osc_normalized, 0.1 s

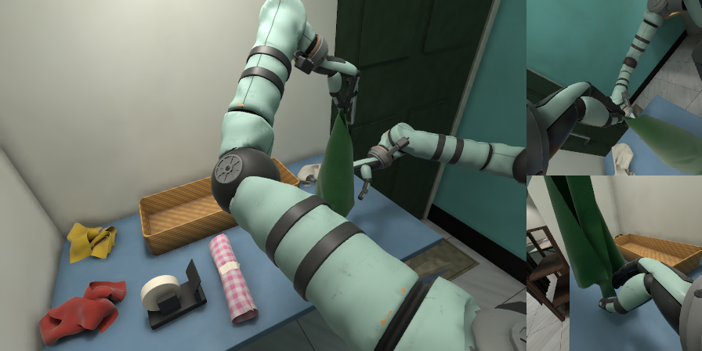R 522 -4 923, -58 60 -54, 72 70 0, 30, tips 13 18 104, 18 60 105, 3 61 105. L 531 35 1156, -3 -13 -99, 17 98 -14, 0, tips 12 -35 105, 19 -40 105, 5 -38 105. Base. Camera 98 397 1370, 77 -30 -56, -42 -91 -8

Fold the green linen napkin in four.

[0.000, 0.000, 0.000, 0.000, 0.000, 0.000, 0.50, 0.000, 0.000, 0.000, 0.000, 0.000, 0.000, 0.000, 0.000, 0.000, 0.000, 0.000, 0.000, 0.000, 0.000, 0.000, 1.00, 0.000, 0.000, 0.000, 0.000, 0.000, 0.000, 0.000, 0.000, 0.000, 0.000, 0.000, 0.000]
